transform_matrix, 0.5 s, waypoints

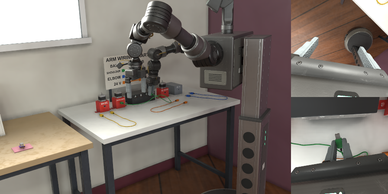R 637 -127 79, 20 -4 -98, -20 -98 0, 16. L 332 468 260, 0 0 -100, 0 -100 0, 110. Base. Camera -522 1653 636, 54 -80 -26, -83 -55 -4
right matrix: 0.960 -0.200 0.197 0.637 -0.195 -0.980 -0.042 -0.127 0.201 0.002 -0.980 0.079; gripper: 0.016
left matrix: 1.000 0.000 0.000 0.332 0.000 -1.000 0.000 0.468 0.000 0.000 -1.000 0.260; gripper: 0.110
base: 0.000 0.000 0.000

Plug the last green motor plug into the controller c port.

right matrix: 0.910 -0.365 0.196 0.654 -0.356 -0.931 -0.077 -0.131 0.211 0.001 -0.978 0.049; gripper: 0.000
left matrix: 1.000 0.000 0.000 0.332 0.000 -1.000 0.000 0.467 0.000 0.000 -1.000 0.260
